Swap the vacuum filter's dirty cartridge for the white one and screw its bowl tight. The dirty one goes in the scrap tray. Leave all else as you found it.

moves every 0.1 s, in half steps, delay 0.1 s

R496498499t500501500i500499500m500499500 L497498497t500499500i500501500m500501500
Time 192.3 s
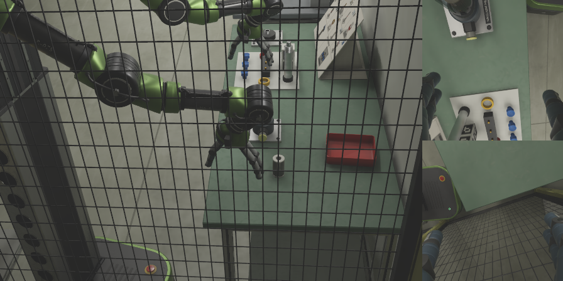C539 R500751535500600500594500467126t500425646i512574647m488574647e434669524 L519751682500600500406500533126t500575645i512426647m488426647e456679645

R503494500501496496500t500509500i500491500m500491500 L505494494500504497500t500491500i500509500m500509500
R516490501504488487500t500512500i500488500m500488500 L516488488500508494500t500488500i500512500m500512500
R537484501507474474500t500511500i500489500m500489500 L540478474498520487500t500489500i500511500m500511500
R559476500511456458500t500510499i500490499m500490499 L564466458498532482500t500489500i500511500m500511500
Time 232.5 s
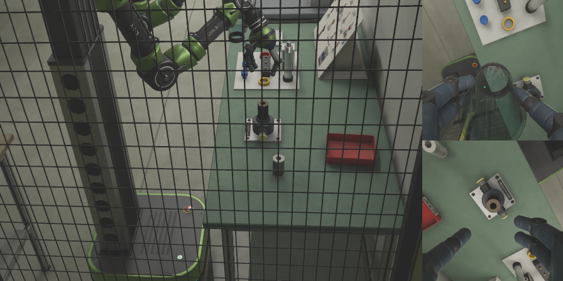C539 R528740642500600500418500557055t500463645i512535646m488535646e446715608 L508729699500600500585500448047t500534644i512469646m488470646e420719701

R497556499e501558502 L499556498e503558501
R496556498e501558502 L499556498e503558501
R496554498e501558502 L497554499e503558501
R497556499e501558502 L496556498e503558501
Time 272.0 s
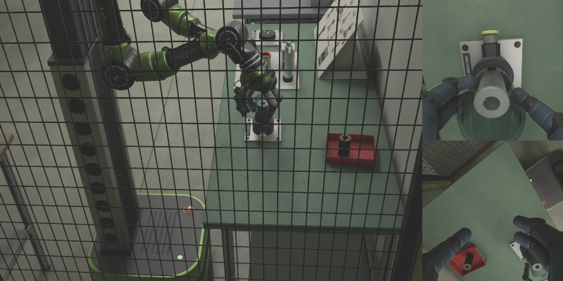C539 R518728565500600500419500558054t500464646i512534646m488535647e423700592 L528778643499600501596501473047t500533644i512469646m488469646e442699694

hold
hold
L497498499500500500500
hold
hold
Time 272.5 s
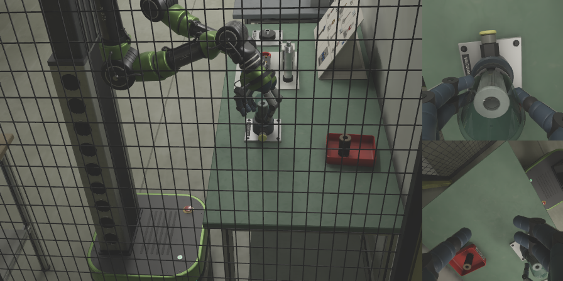C539 R518728565500600500418500558054t500464646i512535646m488535647e423700592 L528778643499600501596501471047t500533644i512469646m488469646e442699694

hold
L498498501500500500500
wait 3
Lt500467488i500526492m500526492
L497498499499500498500t500483496i500513497m500513497
L496498498496498498500t500501500i500500501m500500501
Lt500502500i500498500m500499500
L496498498497494499500t500503500i500497500m500497500
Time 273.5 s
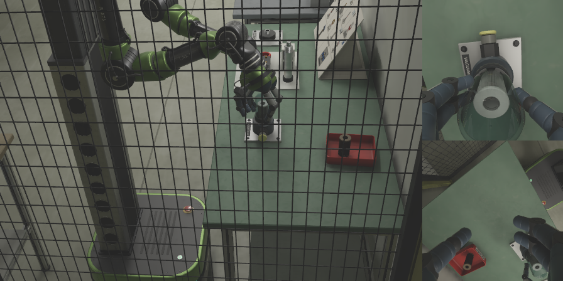C539 R518728565500600500418500558054t500464646i512534646m488535647e423700592 L528778643500600501596501471049t500534645i512468646m488468646e442699694

L496498498500470500500t500502500
L497498499500440500500i500498500
L497498499500404500500
L498498501502380499500
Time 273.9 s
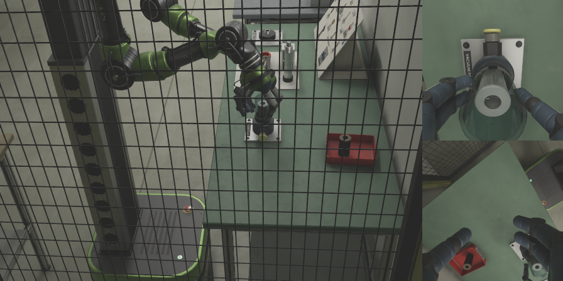C539 R518728565500600500418500558054t500464646i512535646m488535647e423700592 L527777642499600500599501484055t500537645i512465646m488465647e442699694

L501498502502364499500
L501498502501356497500
L501496502501354497500
L501496502503352498500
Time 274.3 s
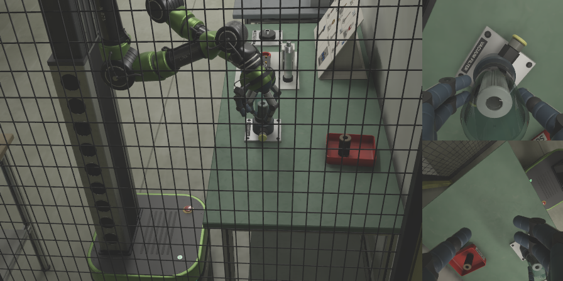C539 R518728565500600500419500558054t500464646i512535646m488535647e423700591 L527778642499600499587502550057t500539645i512465646m488465647e449697687

L500496500503352501500t500498500
L500496500503352501500t500499500
L499496503503354501500
L499496503501354502500
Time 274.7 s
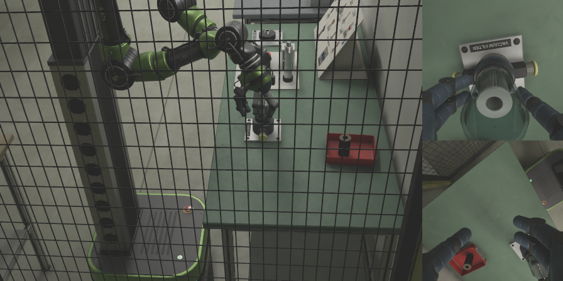C539 R518728565500600500418500558054t500464646i512535646m488535647e423700592 L528778642500600499524501597056t500538645i512465646m488465647e460692678

L498496504501354502500
L498496504501354502500
L498496504501354502500
L499496503501354502500t500498499
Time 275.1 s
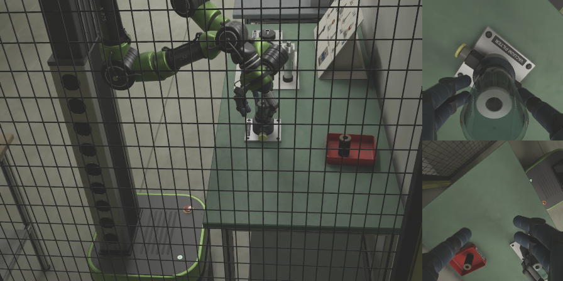C539 R518728565500600500418500558054t500464646i512535646m488535647e423700592 L528778642501600499447501585057t500538645i512465646m488465647e472686673

L498498504499354503500t500499500
L499498503499354503500
L498498504498354501500
L498498504498352501500
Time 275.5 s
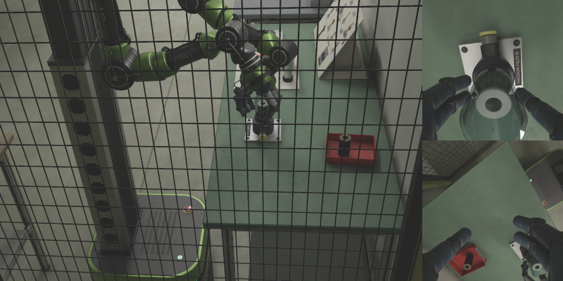C539 R518728565500600500418500558054t500464646i512535646m488535647e423700592 L528778642501600500402501522056t500537645i512465646m488465647e476685677

L497496502498352501500
L495496503498356501500
L496496501498368501500
L496498501498388501500
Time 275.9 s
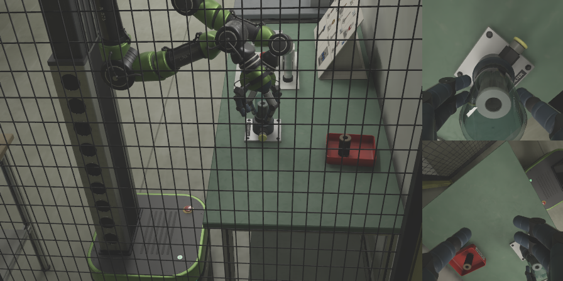C539 R518728565500600500418500558054t500464646i512535646m488535647e423700592 L528777643501600501417501445056t500538645i512465646m488465647e468691685

L496498501497424499500i500499500m500498500
hold
Lt500500501
Lt500501501i500499500
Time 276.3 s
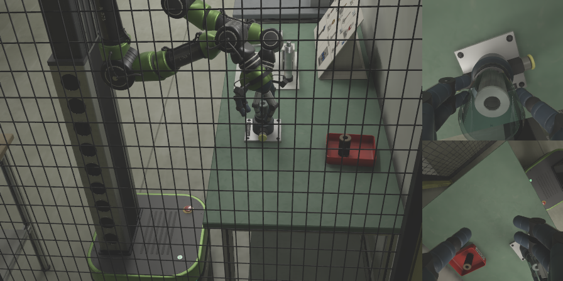C539 R518728565500600500418500558054t500464646i512535646m488535647e423700592 L528777643500600501453500412056t500537645i512464646m488464647e460695690

hold
hold
L498500501t500496500i500504500m500504500
L498500501500502500500t500495500i500505500m500505500
Lt500495500m500505500
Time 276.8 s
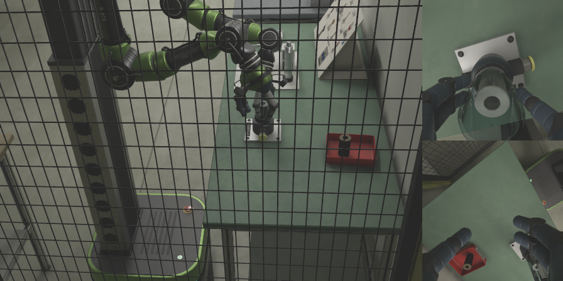C539 R518728565500600500418500558054t500464646i512535646m488535647e423700592 L528777643500600500455500411055t500536646i512465646m488465647e459695690

L498498501500506500500t500499500i500505500m500505500
L498498501500530500500t500493498m500505499
L498500501500560500500t500479494i500515497m500515497
L498500501500596500500t500467488i500524493m500524493
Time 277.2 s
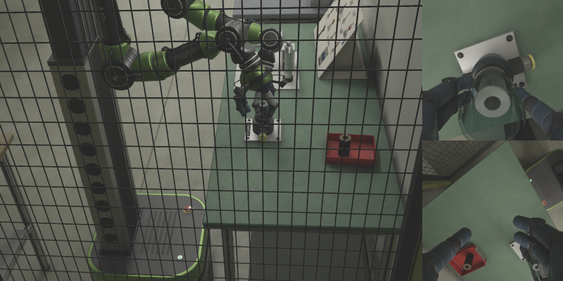C539 R518728565500600500418500558054t500464646i512535646m488535647e423700592 L528777643500600500447500415050t500534645i512468647m488467647e460695690

L498498501500622500500t500465486i500527492m500527492
L499498503501636502500t500465486i500527491m500528491
L499498503501644502500
L501498502501646502500
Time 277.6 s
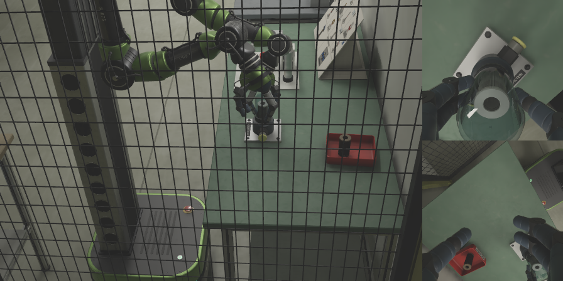C539 R518728565500600500419500558054t500464646i512535646m488535647e423700591 L528778642501600500407501463047t500532644i512469646m488468646e469690684

L501496502501646502500
L501496502501646502500
L500496500501648502500
L500498500501648502500
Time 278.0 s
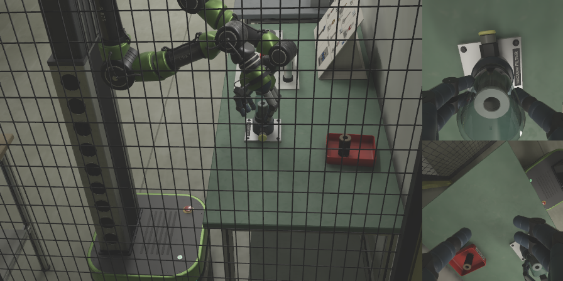C539 R518728565500600500418500558054t500464646i512534646m488535647e423700592 L527778643501600499408501540047t500532644i512469646m488468646e476685676

L500498500503648501500
L500498500502648499500
L500496500502648499500
L500496500502648499500
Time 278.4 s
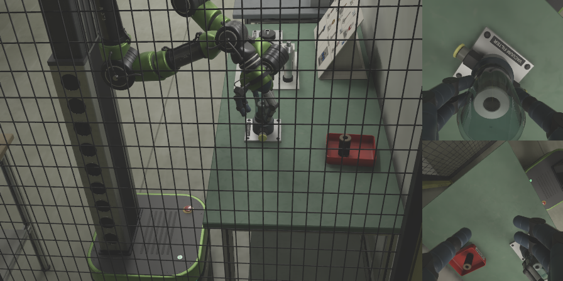C539 R518728565500600500418500558054t500464646i512535646m488535647e423700592 L527778643500600499465501594047t500532644i512469646m488468646e471686673

L499496498502648499500
L499498498501648497500
L499498498501648497500
L499496498501650497500
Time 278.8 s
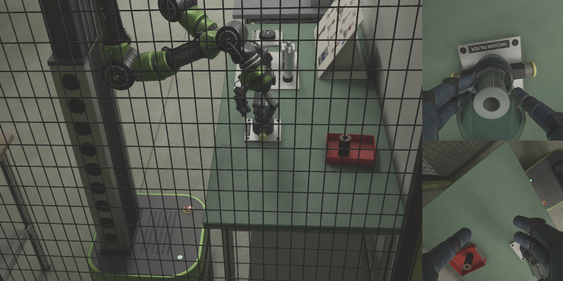C539 R518728565500600500418500558054t500464646i512535646m488535647e423700592 L528778643498600499543501590047t500533644i512469646m488468646e460693679

L499496498501650497500
L498498497499650496500
L496496498498646497500
L497496499498632497500
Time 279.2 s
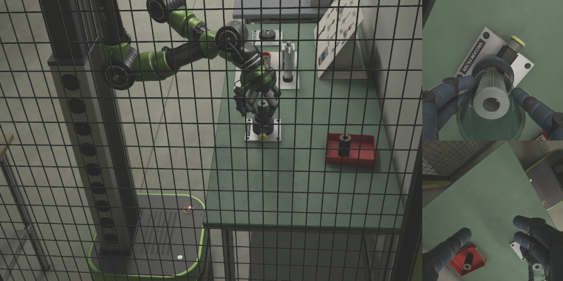C539 R518728565500600500418500558054t500464646i512535646m488535647e423700592 L528778643498600501595502532047t500533644i512469646m488468646e448698688

L497496499498612497500
L497496499497576495500
hold
hold
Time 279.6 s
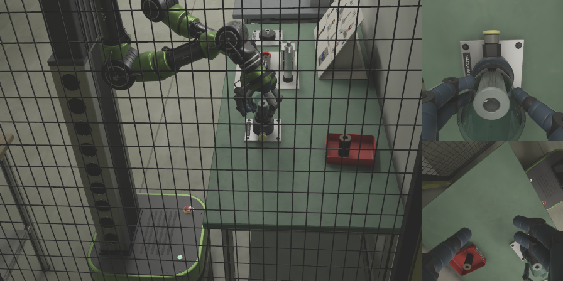C539 R518728565500600500419500558054t500464646i512535646m488535647e423700592 L528778643499600501597501475047t500533644i512469646m488468646e442699694

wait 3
Lt500473492i500521495m500521495
Lt500491498i500507499m500507499
L497496499500498500500t500501500i500499500m500499500
L497498499500494500500t500502500i500498500m500498500
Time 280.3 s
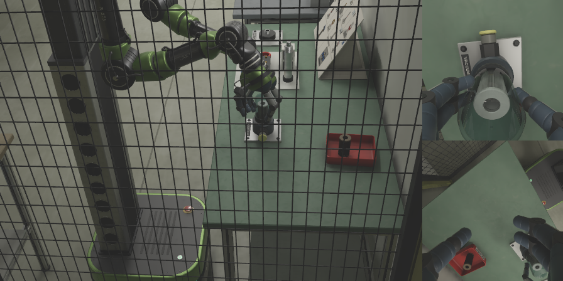C539 R518728565500600500418500558054t500464646i512535646m488535647e423700592 L528778643500600500596500471048t500533645i512469646m488468646e442699695

L497498499500470500500t500502500i500497500m500497500
L497498499500440500500t500502500i500497500m500497500
L497498499500404500500m500498500
L500498500501378497500
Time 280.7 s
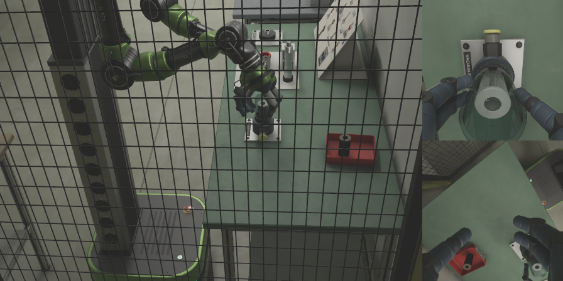C539 R518728565500600500418500558054t500464646i512535646m488535647e423700592 L527778643499600500599501483054t500537645i512466646m488465646e442699694

L500498500501362497500
L501498502501356497500
L503496501501354497500
L503496501502354499500
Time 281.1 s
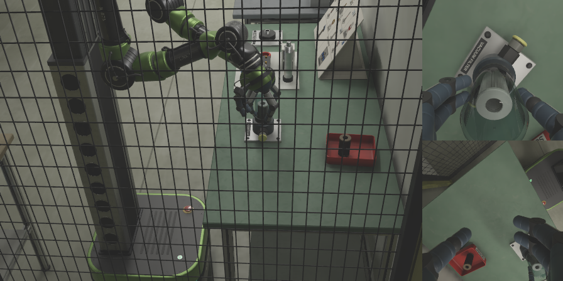C539 R518728565500600500418500558054t500464646i512535646m488535647e423700591 L527778643499600499587501550057t500538645i512465646m488464646e449697687

L500496500503354501500
L500496500503352501500t500499500i500499500m500499500
L498496501503352501500
L499496503501352502500
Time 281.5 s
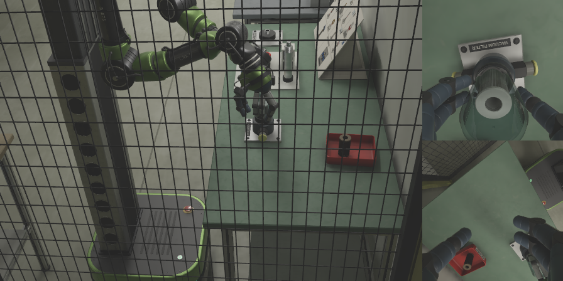C539 R518728565500600500418500558054t500464646i512534646m488535647e423700592 L528778642500600499524501597057t500538645i512465646m488464646e460692678

L498496504501354502500i500499500
L498496504499354503500
L497496502499354503500
L497496502499354503500
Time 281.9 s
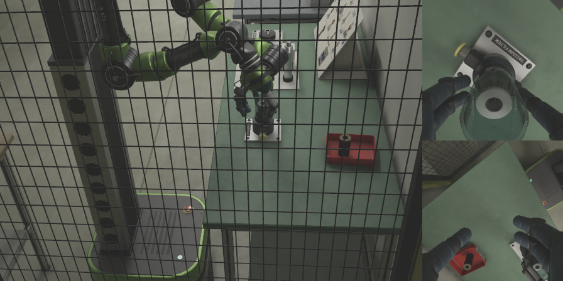C539 R518728565500600500418500558054t500464646i512535646m488535647e423700592 L528778642501600499447501585057t500538645i512464646m488464646e472686673

L498498504499354503500
L499498503499354503500
L498498504499354503500
L498498504499352503500
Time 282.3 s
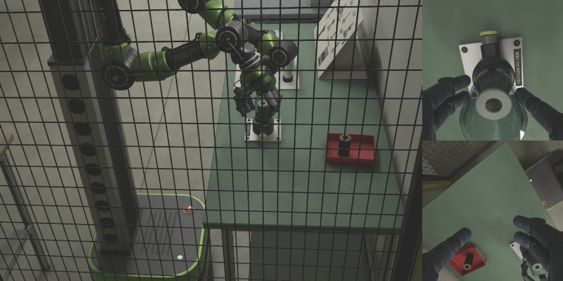C539 R518728565500600500418500558054t500464646i512535646m488535647e423700592 L528778642501600500402501521057t500538645i512464646m488464646e476685677

L497498502498352501500
L495498503498356501500
L496496501498370501500
L496496501498390501500
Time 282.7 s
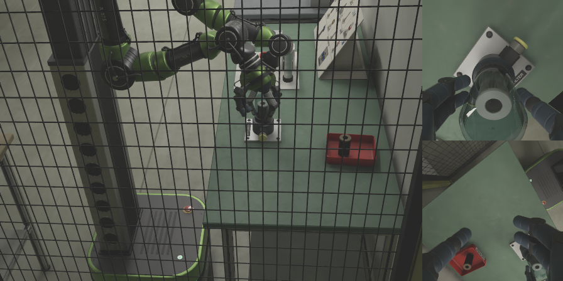C539 R518728565500600500418500558054t500464646i512535646m488535647e423700592 L528778643501600501417501445057t500538645i512464646m488464646e469691685

L496498501497424499500t500500501
L497498502497458499500
Lt500501500
hold
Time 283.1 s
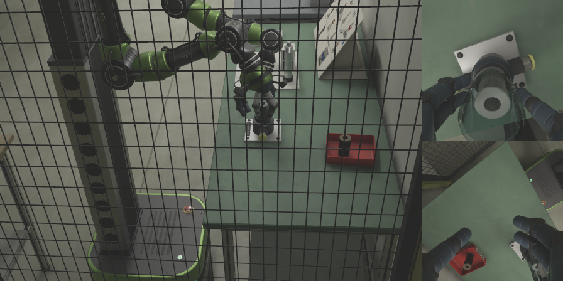C539 R518728565500600500418500558054t500464646i512535646m488535647e423700592 L528778643500600500453500412057t500537645i512464646m488464646e460695690

hold
hold
Lt500496500i500504500m500504500
L497500499500502500500t500495500i500505500m500505500
hold
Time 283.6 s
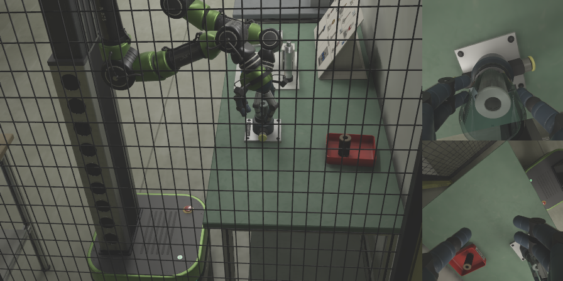C539 R518728565500600500418500558054t500464646i512535646m488535647e423700592 L528778643500600500455500411057t500538645i512464646m488464646e460695690

L498500501500508500500t500501500i500505500m500505500
L498500501500532500500t500494499
L498500501502562499500t500480495i500515497m500515497
L498500501502598499500t500467488i500523493m500523493
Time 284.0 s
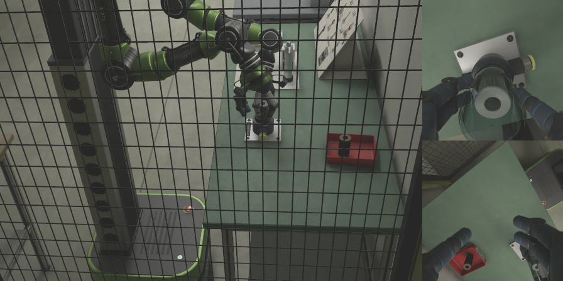C539 R518728565500600500418500558054t500464646i512535646m488535647e423700592 L528778643500600500450500413051t500536645i512468647m488468646e461695690

L498500501500624500500t500465487i500526492m500527492
L498498501500640500500t500465487i500527492m500528492
L498498501499646503500
L500498500501650502500
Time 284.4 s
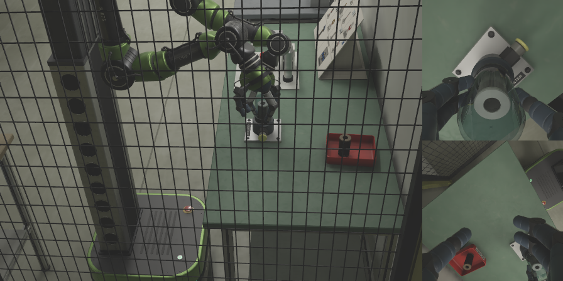C539 R518728565500600500419500558054t500464646i512535646m488535647e423700591 L528778643501600500410501456047t500533644i512469646m488468646e470690684

L501498502501650502500
L500498500501652502500
L500498500501652502500
L500498500503652501500
